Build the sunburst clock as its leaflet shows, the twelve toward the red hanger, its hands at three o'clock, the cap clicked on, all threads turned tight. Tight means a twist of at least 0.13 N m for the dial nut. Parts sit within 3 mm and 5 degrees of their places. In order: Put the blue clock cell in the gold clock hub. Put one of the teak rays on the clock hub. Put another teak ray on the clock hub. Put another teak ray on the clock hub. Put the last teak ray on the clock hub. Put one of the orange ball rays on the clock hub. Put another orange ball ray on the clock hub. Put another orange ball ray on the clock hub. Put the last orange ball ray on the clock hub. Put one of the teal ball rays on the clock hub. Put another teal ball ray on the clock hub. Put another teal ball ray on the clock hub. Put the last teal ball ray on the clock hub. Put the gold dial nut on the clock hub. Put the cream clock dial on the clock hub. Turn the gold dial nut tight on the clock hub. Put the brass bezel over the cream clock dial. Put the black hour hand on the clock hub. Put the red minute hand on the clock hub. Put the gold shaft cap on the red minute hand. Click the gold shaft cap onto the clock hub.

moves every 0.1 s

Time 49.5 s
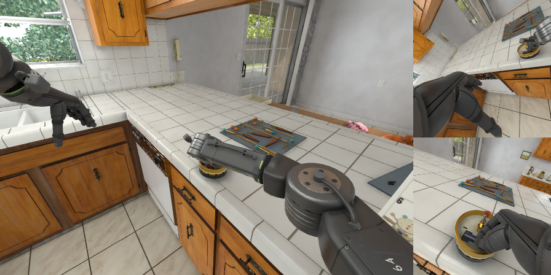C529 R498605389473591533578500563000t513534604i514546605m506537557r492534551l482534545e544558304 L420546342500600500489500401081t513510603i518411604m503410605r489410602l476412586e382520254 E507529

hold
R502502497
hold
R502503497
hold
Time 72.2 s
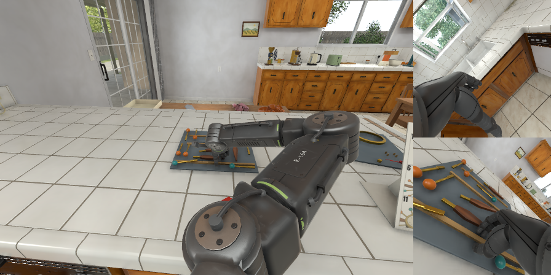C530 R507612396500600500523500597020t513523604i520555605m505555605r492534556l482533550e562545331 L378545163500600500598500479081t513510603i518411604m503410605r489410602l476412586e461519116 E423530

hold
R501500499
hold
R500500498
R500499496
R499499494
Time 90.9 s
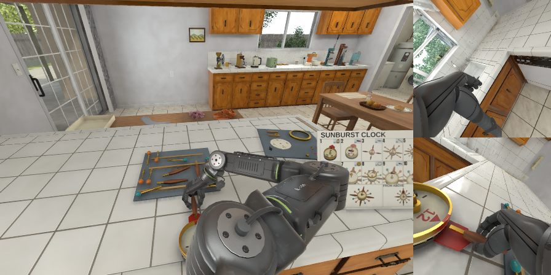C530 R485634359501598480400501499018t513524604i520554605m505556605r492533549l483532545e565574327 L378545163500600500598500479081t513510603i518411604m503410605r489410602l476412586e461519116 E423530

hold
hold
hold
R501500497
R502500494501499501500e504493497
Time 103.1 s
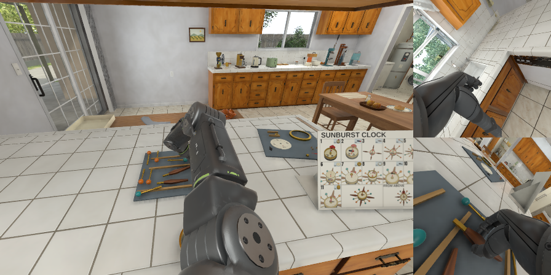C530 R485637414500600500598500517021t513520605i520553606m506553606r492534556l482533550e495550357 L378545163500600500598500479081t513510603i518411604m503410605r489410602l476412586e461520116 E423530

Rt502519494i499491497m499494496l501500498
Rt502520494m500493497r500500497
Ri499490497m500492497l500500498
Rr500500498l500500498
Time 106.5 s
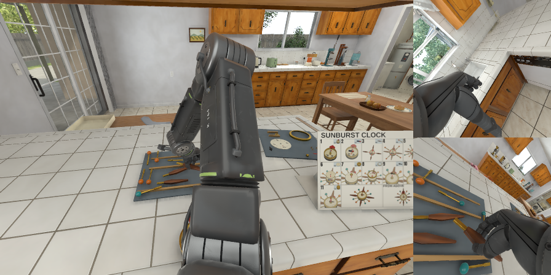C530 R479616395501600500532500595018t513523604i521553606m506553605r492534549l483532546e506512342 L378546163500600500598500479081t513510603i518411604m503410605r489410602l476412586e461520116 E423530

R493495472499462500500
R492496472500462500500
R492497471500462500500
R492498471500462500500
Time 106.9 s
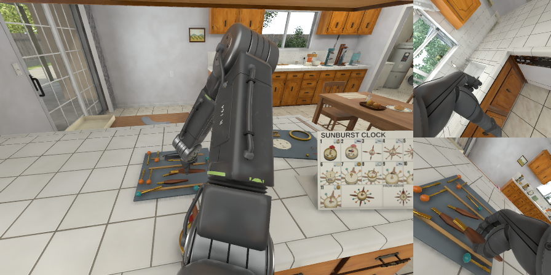C530 R477614386501600500489500599018t513523604i521553606m506553605r492534549l483532546e514509339 L378546163500600500598500479081t513510603i518411604m503410605r489410602l476412586e461520116 E423530

R492498471500462500500
R492499471500462500500
R492499471500462500500
R493500472500462500500
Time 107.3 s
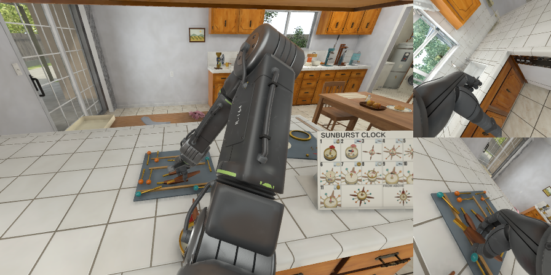C530 R473614375501600501444500583018t513523604i521553606m506553605r492534549l483532546e524509337 L378546163500600500598500479081t513510603i518411604m503410605r489410602l476412586e461520116 E423530

R493500472500462500500
R493500472500462500500
R492500471500462500500
R492499472500461500500
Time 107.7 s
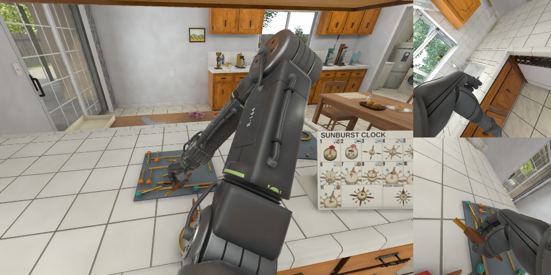C530 R470614366501600502414500551018t513523604i521553606m506553605r492534549l483532546e532512336 L378546163500600500598500479081t513510603i518411604m503410605r489410602l476412586e461520116 E423530

R493499473500463500500
R496499481499474500500
R498500490499486500500
hold
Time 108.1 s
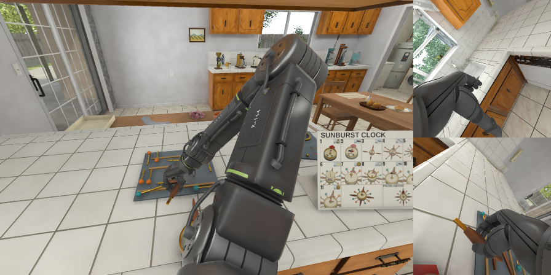C530 R469614360501600502403500525018t513523604i521553606m506553605r492534549l483532546e535513336 L378546163500600500598500479081t513510603i518411604m503410605r489410602l476412586e461520116 E423530

hold
hold
hold
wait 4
R498499491500488500500
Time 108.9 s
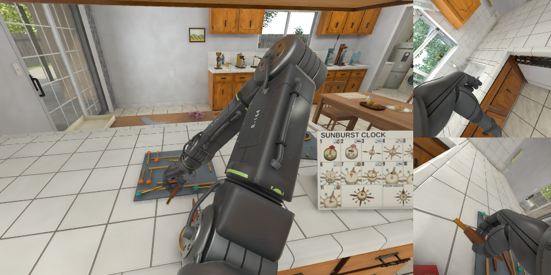C530 R469614360501600502403500525018t513523604i521553606m506553605r492534549l483532546e535513336 L378546163500600500598500479081t513510603i518411604m503410605r489410602l476412586e461520116 E423530

R495499482501475500500
R493500475501466500500
R493500473500463500500e502510507
R493500472500462500500
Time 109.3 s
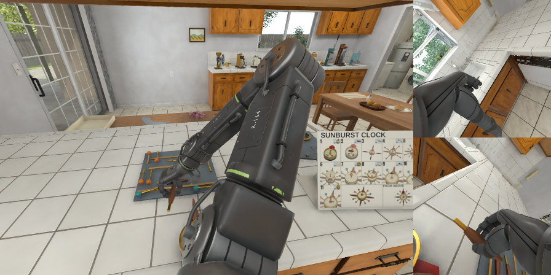C530 R467614353500600503400500494018t513523604i521553606m506553605r492534549l483532546e535515337 L378546163500600500598500479081t513510603i518411604m503410605r489410602l476412586e461520116 E423530

R493501472500461500500
R493502472500461500500
R492503472500461500500
R492503473500462500500
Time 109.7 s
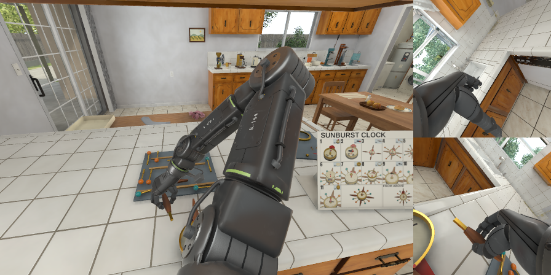C530 R464615344499600503412501452018t513523604i521553606m506553605r492534549l483532546e533519341 L378546163500600500598500479081t513510603i518411604m503410605r489410602l476412586e461520116 E423530

R492504473500462500500
R493506473500462500500
R493507474499462500500
R493509474499462501500
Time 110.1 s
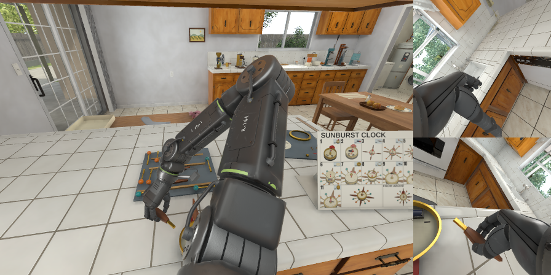C530 R461617336498600503441501419018t513523604i521553606m506553605r492534549l483532546e527523346 L378546163500600500598500479081t513510603i518411604m503410605r489410602l476412586e461520116 E423530

R494510474499462501500e480526519
R494511475500462501500e480530519
R494511475500462500500
R495511479500462500500
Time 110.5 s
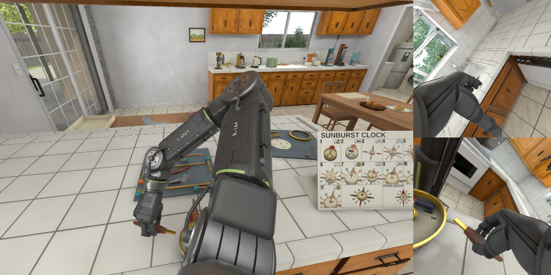C530 R459620327497600501481500402018t513523604i521553606m506553605r492534549l483532546e520532352 L378546163500600500598500479081t513510603i518411604m503410605r489410602l476412586e461520116 E423530

R496511483500464500500
R498518486500472501500
R501527486500482501500
R505532490500491501500
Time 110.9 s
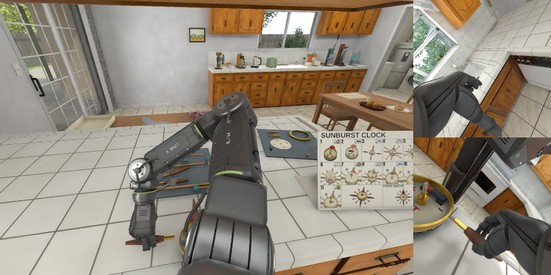C530 R458626322496600499515500401018t513523604i521553606m506553605r492534549l483532546e515545357 L378546163500600500598500479081t513510603i518411604m503410605r489410602l476412586e461520116 E423530

R508531494
R507522498
hold
hold
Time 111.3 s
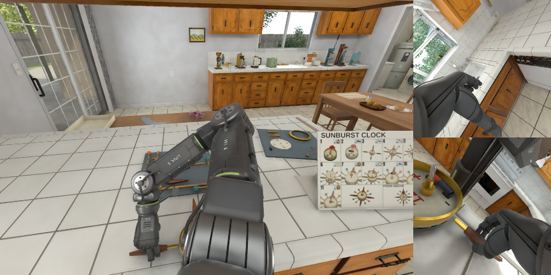C530 R460635321496600499518500402018t513523604i521553606m506553605r492534549l483532546e514551358 L378546163500600500598500479081t513510603i518411604m503410605r489410602l476412586e461520116 E423530

hold
hold
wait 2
R503499500
R505499501501500500500
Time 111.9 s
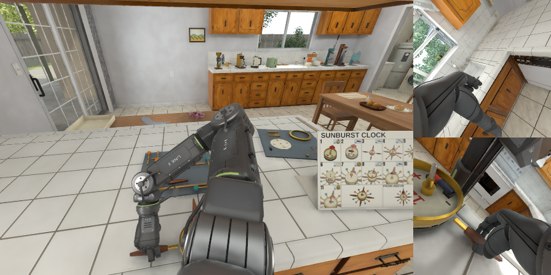C530 R460635321496600499518500402018t513523604i521553606m506553605r492534549l483532546e515551358 L378546163500600500598500479081t513510603i518411604m503410605r489410602l476412586e461520116 E423530

R507499502
R507499501
hold
R503500500
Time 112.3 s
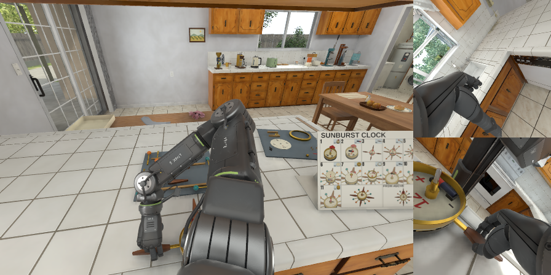C530 R462635321496600500518501402018t513523604i521553606m506553605r492534549l483532546e515548357 L378546163500600500598500479081t513510603i518411604m503410605r489410602l476412586e461520116 E423530

hold
hold
hold
R502499500
R504499500
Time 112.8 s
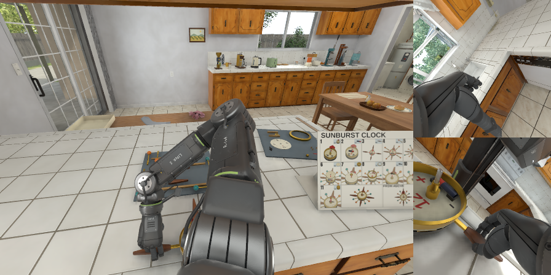C530 R462635321496600500518501402018t513523604i521553606m506553605r492534549l483532546e515548357 L378546163500600500598500479081t513510603i518411604m503410605r489410602l476412586e461520116 E423530

R506499500
R507499501
R508500501
R508500501
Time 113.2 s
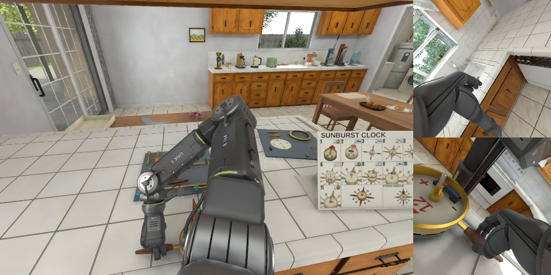C530 R464635322496600500518501402018t513523604i521553606m506553605r492534549l483532546e515546357 L378546163500600500598500479081t513510603i518411604m503410605r489410602l476412586e461520116 E423530

R508500501
R508499501
R507499501
R507499501
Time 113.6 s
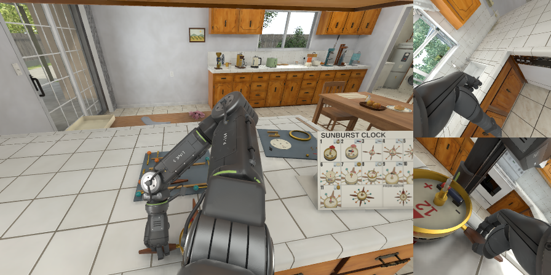C530 R466635322496600500518501402018t513523604i521553606m506553605r492534549l483532546e515543356 L378546163500600500598500479081t513510603i518411604m503410605r489410602l476412586e461520116 E423530

R507499501
R508499501
R507500500
R505500500500499499500
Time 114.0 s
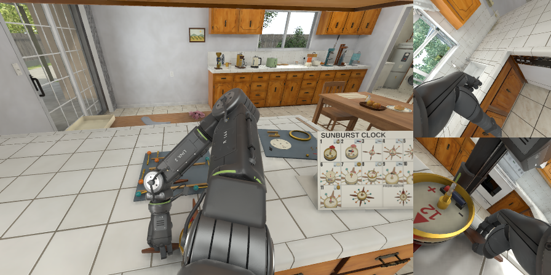C530 R468635322496600500518501402018t513523604i521553606m506553605r492534549l483532546e515541356 L378546163500600500598500479081t513510603i518411604m503410605r489410602l476412586e461520116 E423530

hold
hold
R502499500500500500500
hold
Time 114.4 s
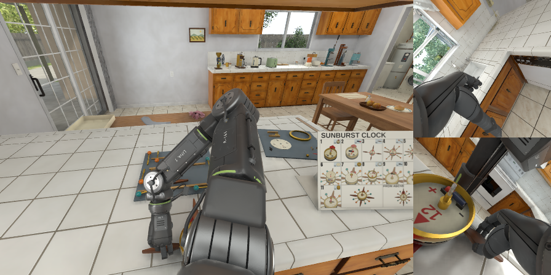C530 R468635322497600500519501402018t513523604i521553606m506553605r492534549l483532546e516541356 L378546163500600500598500479081t513510603i518411604m503410605r489410602l476412586e461520116 E423530

hold
Rt501514496i499492498m500494498l499500500
Rt501505499i500497499m500498499l499500500
Rt500499500i500501500m500501500l501500500
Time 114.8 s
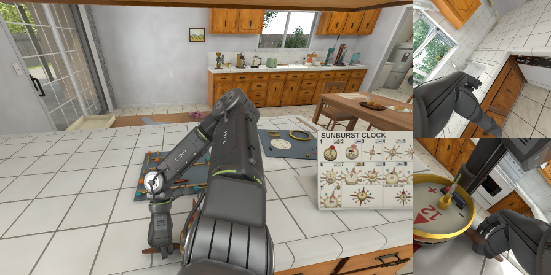C530 R468635322497600500519501402018t512523604i521553606m506554606r492534549l482532545e516541356 L378546163500600500598500479081t513510603i518411604m503410605r489410602l476412586e461520116 E423530

Rt500499500i500501500m500501500l501500500
Rt500498500i500502500m500502500
Rt500498500i500503500m500502500
Rt500495500i500507500m500507500r500500501l500500501
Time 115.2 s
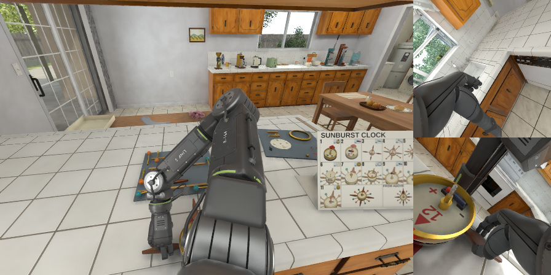C530 R468635322497600500519501402024t512520604i521556606m506556606r492534549l483532545e515541356 L378546163500600500598500479081t513510603i518411604m503410605r489410602l476412586e461520116 E423530

Rt500494500i499508500m500507500r500500503l500500502
Rt500497500i499506500r500499503
Rr500499503
Ri500500499l500500501
Rr500500502l500500501
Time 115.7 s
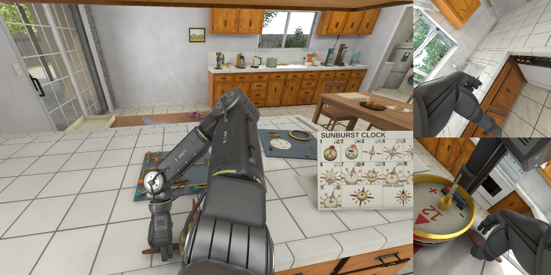C530 R468635322497600500519501402034t512516604i520562605m506563606r492533553l482532548e515541356 L378546163500600500598500479081t513510603i518411604m503410605r489410602l476412586e461520116 E423530

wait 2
R500498499r499500501l500501501
R501489499
R501478499
R502470500r500501501l500500501
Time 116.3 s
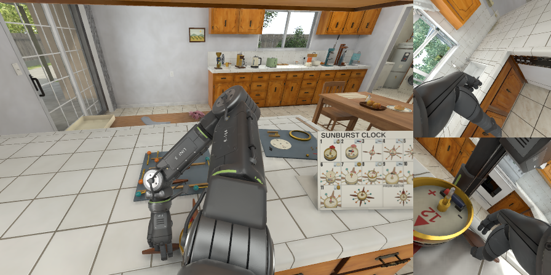C530 R468632322497600500519501402034t512516604i520562605m506563606r491533554l482532549e516538355 L378546163500600500598500479081t513510603i518411604m503410605r489410602l476412586e461520116 E423530

R502469500l500500501
R502477499
hold
hold
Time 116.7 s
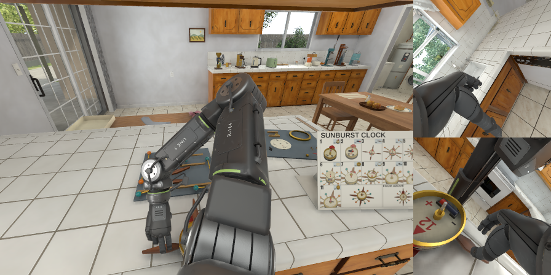C530 R468624322497600500519501402034t512516604i520562605m506563606r492534555l482532550e518532353 L378546163500600500598500479081t513510603i518411604m503410605r489410602l476412586e461520116 E423530

hold
hold
hold
hold
R500499508500507500500t500499500i500502500m500501499
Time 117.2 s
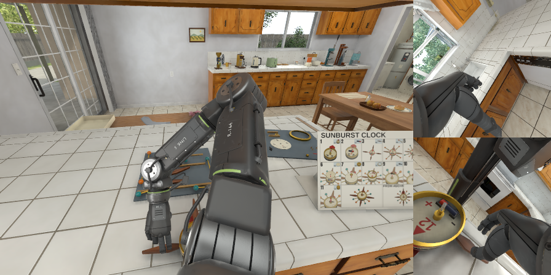C530 R469624322497600500519501402034t512516604i520562605m506563606r492534555l482533550e518531352 L378546163500600500598500479081t513510603i518411604m503410605r489410602l476412586e461520116 E423530

R498499517500515500500
R497500529500524500500
R496500537500531500500
R496500542500535500500
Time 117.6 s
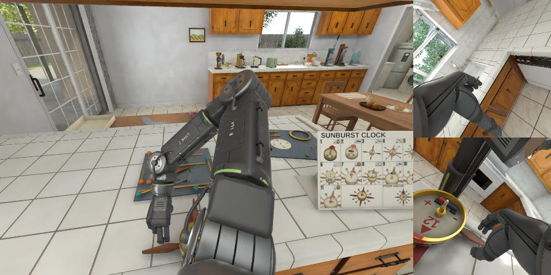C530 R468624328497600500501500400036t512515604i520564605m506564605r492534555l482533550e520530351 L378546163500600500598500479081t513510603i518411604m503410605r489410602l476412586e461520116 E423530

R496499544500537500500
R496500545500538500500
R495500545500538500500
R495500545500538499500
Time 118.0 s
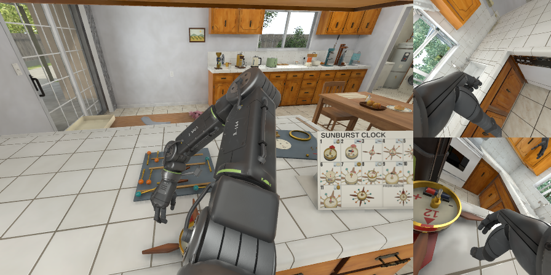C530 R465624344498600501455500410036t512515604i520564605m506564605r492534555l482533550e524528350 L378546163500600500598500479081t513510603i518411604m503410605r489410602l476412586e461520116 E423530

R495499545500538499500
R495499545500538500500
R495499545501538500500
R495499544501538500500
